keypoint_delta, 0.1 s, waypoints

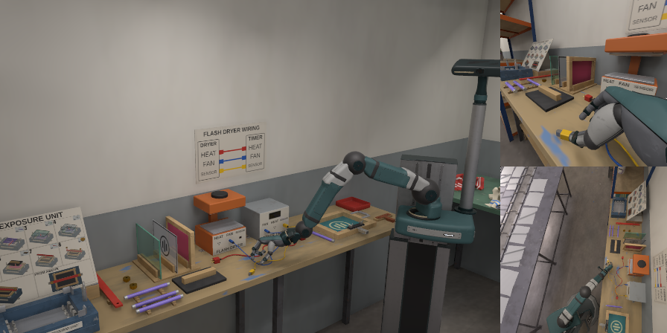R 37 882 1776, -49 73 -48, -82 -20 54, 16, tips 16 25 125, 16 68 126, 6 44 75. Base. Camera 936, 0 26 97, 100 -1 0

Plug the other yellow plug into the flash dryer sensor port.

R487521487495499502503501497t500500500i500500500m499500500 B500500500
